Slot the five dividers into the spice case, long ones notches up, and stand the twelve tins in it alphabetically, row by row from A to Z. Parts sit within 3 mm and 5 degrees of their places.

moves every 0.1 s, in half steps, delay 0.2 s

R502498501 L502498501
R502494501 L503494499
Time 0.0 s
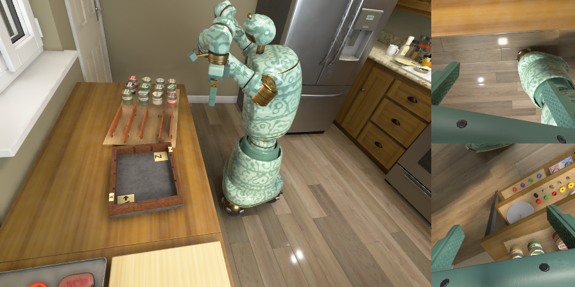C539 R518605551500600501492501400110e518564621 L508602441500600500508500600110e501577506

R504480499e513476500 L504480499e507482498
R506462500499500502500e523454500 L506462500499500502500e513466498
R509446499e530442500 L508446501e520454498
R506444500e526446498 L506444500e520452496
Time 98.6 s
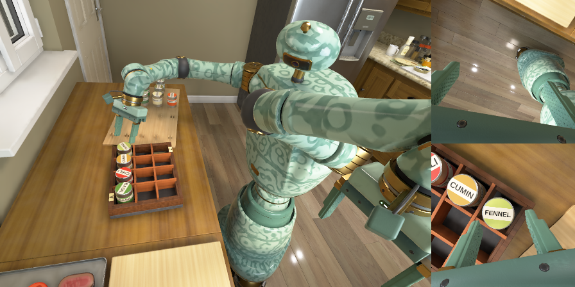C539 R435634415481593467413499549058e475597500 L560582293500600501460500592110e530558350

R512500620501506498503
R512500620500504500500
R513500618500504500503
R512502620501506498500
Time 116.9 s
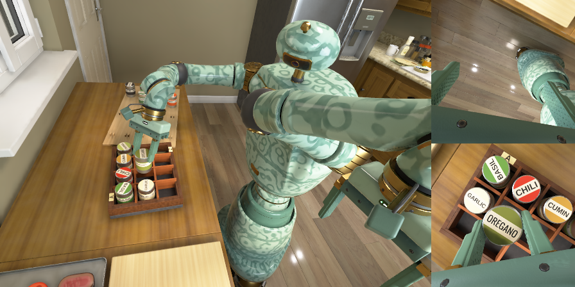C539 R459631380482593467412500548047e472598469 L560582293500600500460500592110e530558350

R501558503
R502540501
R502522501
R502510501
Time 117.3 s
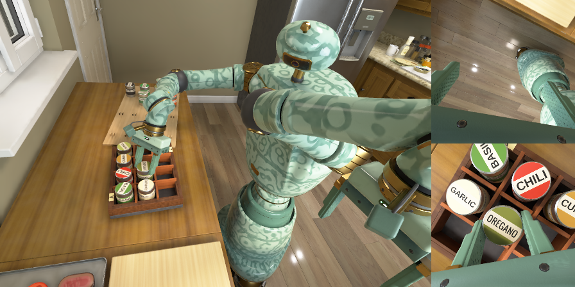C539 R458644380482593467412500548047e473605470 L560582293500600500460500592110e530558350

hold
R500502500500500500511
hold
hold
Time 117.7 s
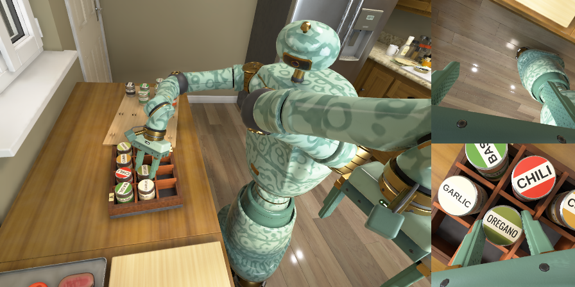C539 R459646380482593467412500548048e473606470 L560582293500600500460500592110e530558350

hold
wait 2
R501474503
R501452511
R504452546
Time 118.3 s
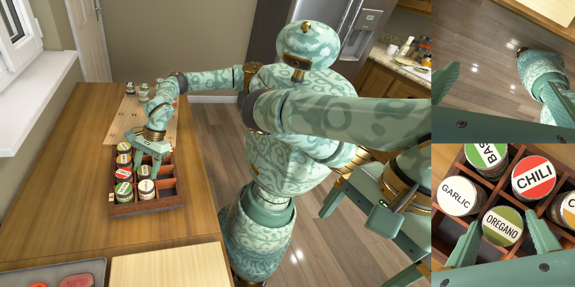C539 R458646380482593467412500548058e473605470 L560582293500600500460500592110e530558350

R505468586
R503484611
R502494617501498498500
R504500618
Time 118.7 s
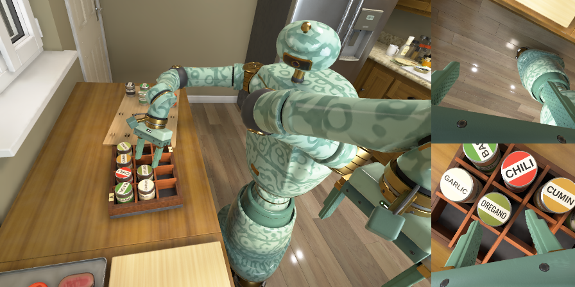C539 R459638392481593467412500548058e472601484 L560582293500600501460500592110e530558350

R504500618501500498503
R504500618
R504500618
R504500620
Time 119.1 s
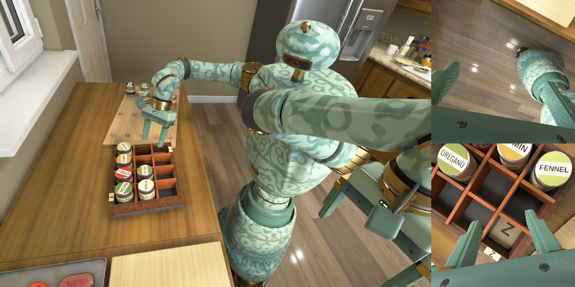C539 R459637416482592466412500547061e478601508 L560582293500600501460500592110e530558350

R504500620
R504500618502498501500
R504500618
R504500618
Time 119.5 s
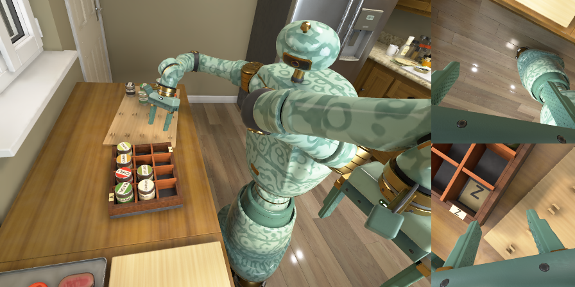C539 R460637440482593466412500547061e492599529 L560582293500600501460500592110e530558350

R504498620
R504498620
R504500618
R503500615
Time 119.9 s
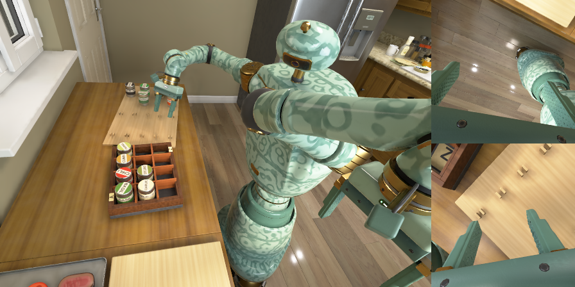C539 R460637465482593467412500547061e511592545 L560582293500600501460500592110e530558350

R504500618
R504498618
R504500618e569478515
R503500615e557488511
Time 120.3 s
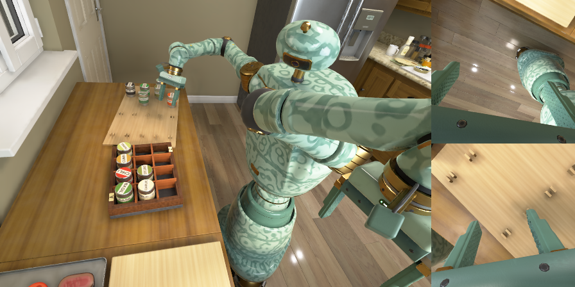C539 R460637489482593466412500547061e529585552 L560582293500600501460500592110e530558350

R504502605
R503508579
R503516547
R500512519
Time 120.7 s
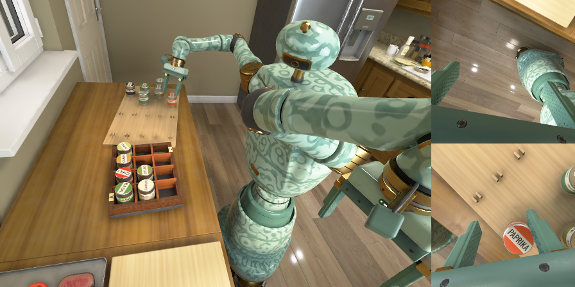C539 R461638511482592466412500547061e539582554 L560582293500600500460500592110e530558350

R500504506
hold
hold
hold
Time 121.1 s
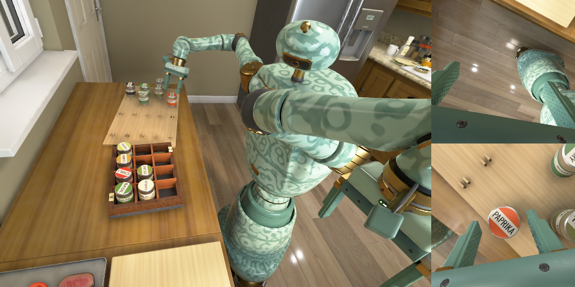C539 R461640515482593466412500547061e540582554 L560582293500600500460500592110e530558350

hold
R501498498
R499498497
hold
R500500500
hold
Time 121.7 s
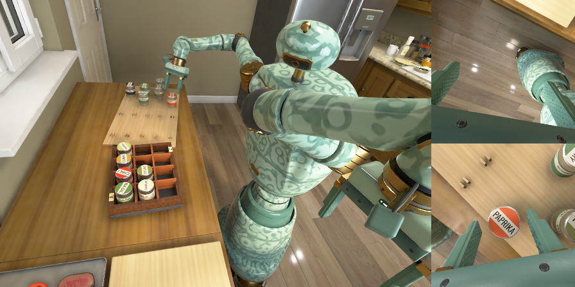C539 R461640515482593467412500547061e540582554 L560582293500600500460500592110e530558350

hold
R503514499
R503528499
R502536501
R502534501
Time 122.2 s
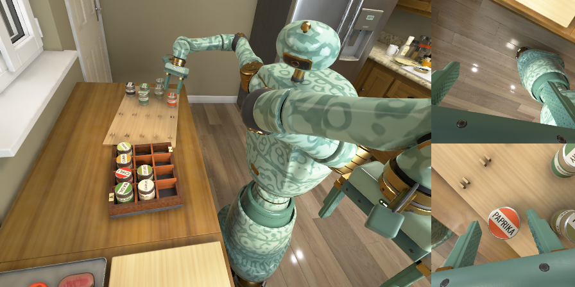C539 R461642515483593467412500547061e539582554 L560582293500600500460500592110e530558350

R502526501
R502516501500500500460
R500506500500500500460
R502500501500500500460
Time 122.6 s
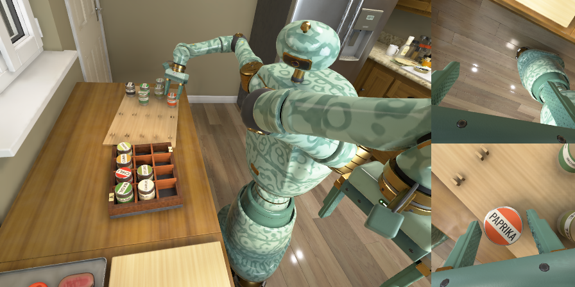C539 R461648515483593467412500547057e539583554 L560582293500600500460500592110e530558350

R502500501500500500490
R502500501500500500490
R500500500500500500490
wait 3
R502478501
R501452498
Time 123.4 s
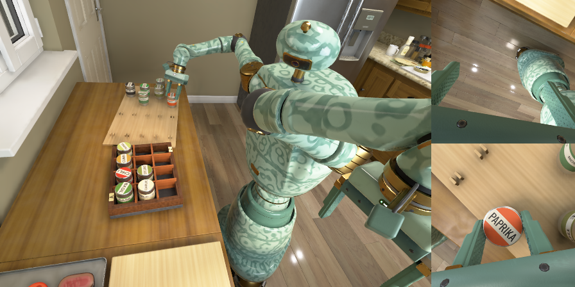C539 R461648515482593466411500547046e539583554 L560582293500600500460500592110e530558350

R500422487e503496499
R498408470e492496497
R497418442e476502496
R495438414e456510493
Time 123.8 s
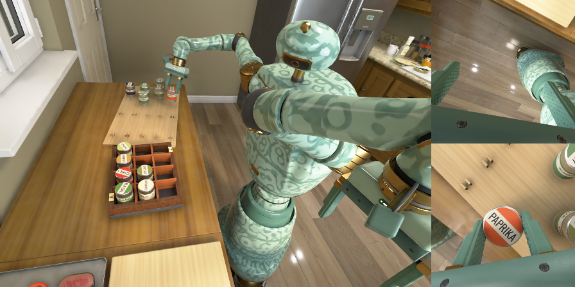C539 R461635512482593467412500547046e539582554 L560582293500600500460500592110e530558350

R493462396
R490478391
R492490387
R494496388
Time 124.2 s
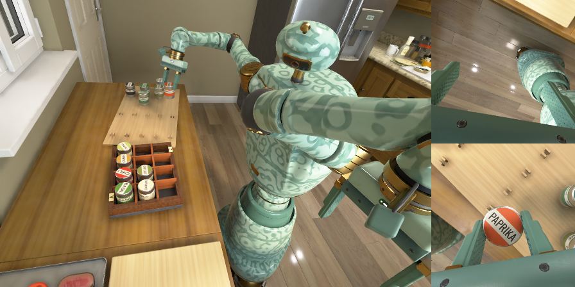C539 R460626493482593467412500547046e528585552 L560582293500600500460500592110e530558350

R494498388
R494498388
R492498387
R492498387e406534430
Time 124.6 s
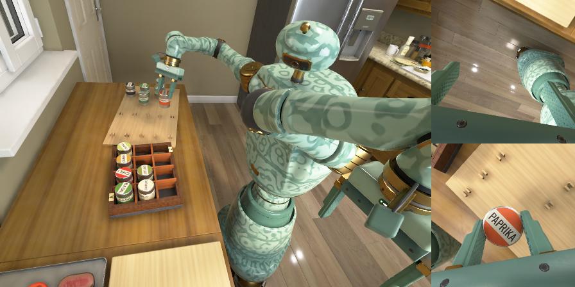C539 R458625470483593467412500547046e509592544 L560582293500600500460500592110e530558350

R494498388500502500500e412524424
R493498390
R493500390
R494500388
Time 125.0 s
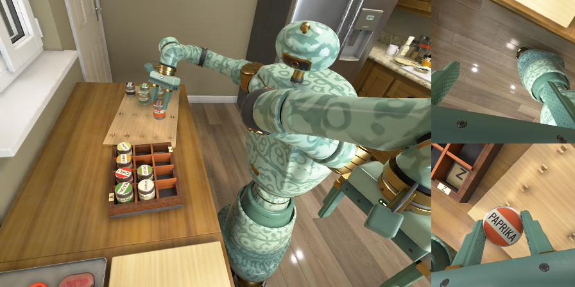C539 R457625446482593468412500548046e490598528 L560582293500600500460500592110e530558350

R494498388
R493498390
R493498390
R493498390
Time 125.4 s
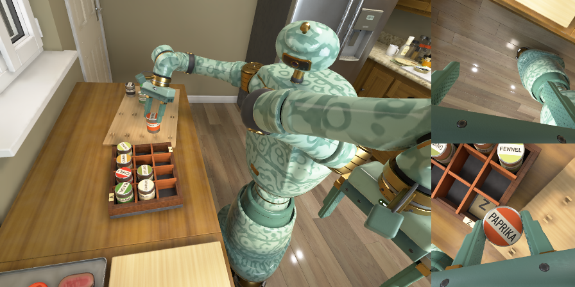C539 R455625423482593468412500548046e478600507 L560582293500600500460500592110e530558350

R494500394
R493500403
R497508429
R498512457
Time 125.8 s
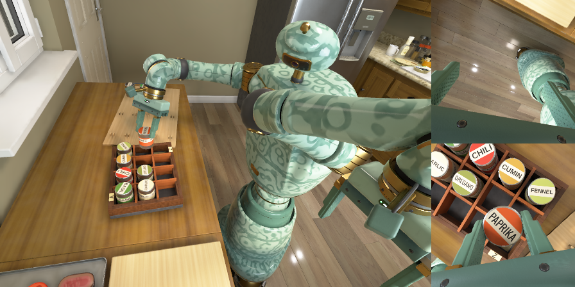C539 R454625401483593468412500548046e472599486 L560582293500600500460500592110e530558350

R497510484
R499502497
R499498502498502499500
hold
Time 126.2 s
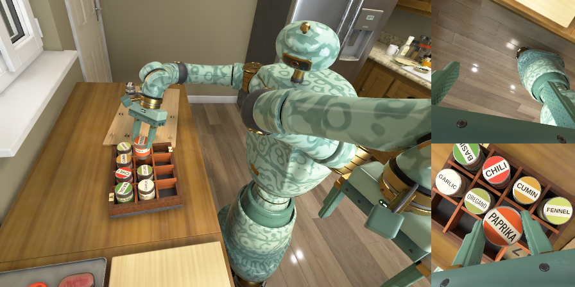C539 R454627395482593467412500547046e472599481 L560582293500600500460500592110e530558350

R502498501500500500500
R502504501
R501524503
R501548503
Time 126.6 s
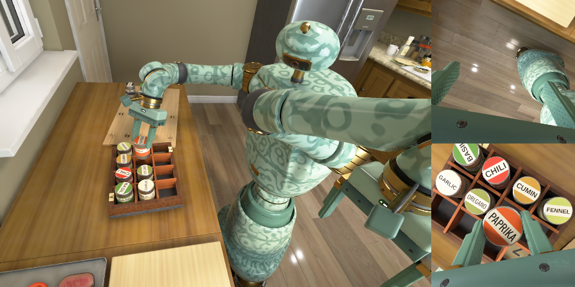C539 R454627395482593467412500548046e472600481 L560582293500600500460500592110e530558350

R501566503
R502570501
R502558501
R502540501
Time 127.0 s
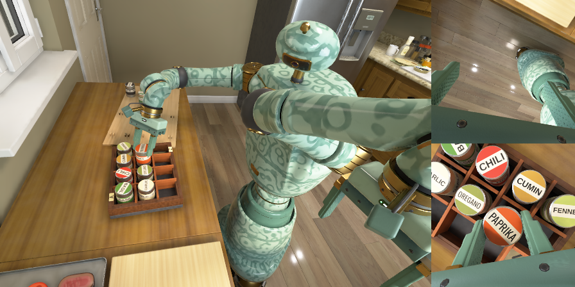C539 R454640395482593467412500548046e473607483 L560582293500600500460500592110e530558350

R502520501
R502510501
hold
R500502500500500500512
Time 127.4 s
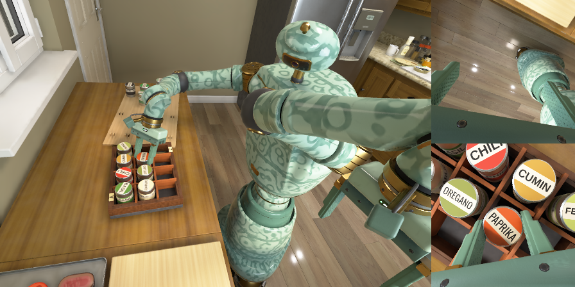C539 R454646395482593467412500548046e474610483 L560582293500600500460500592110e530558350

hold
hold
hold
hold
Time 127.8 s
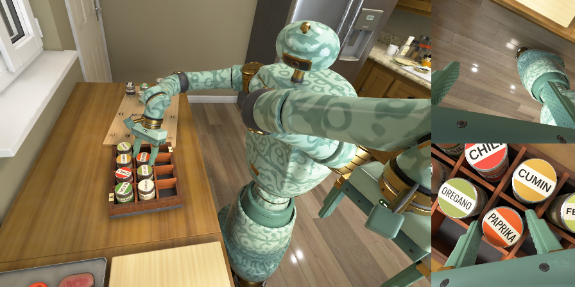C539 R454646395482593467412500548058e474611483 L560582293500600500460500592110e530558350

hold
hold
hold
R503498503
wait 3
R500476500e499494496
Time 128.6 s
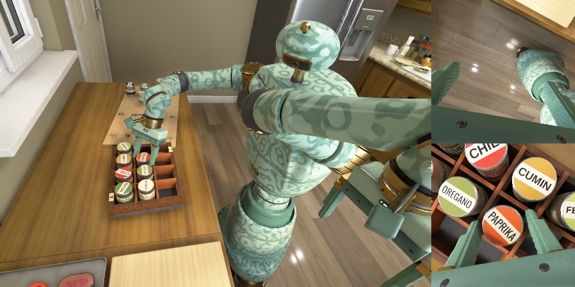C539 R454646395482593467412500548058e474610484 L560582293500600500460500592110e530558350

R500452506
R495438534
R486442567
R479462594500502500500
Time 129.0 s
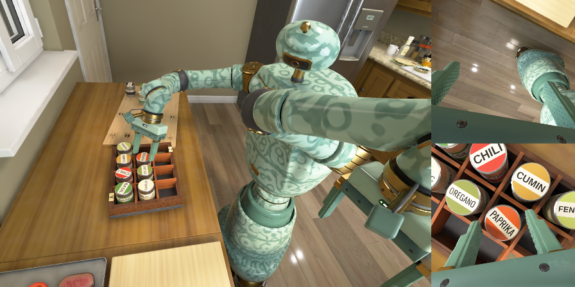C539 R453638398482593467412500548058e473607485 L560582293500600501460500592110e530558350

R478484609
R478496613
R477498612
R476500614
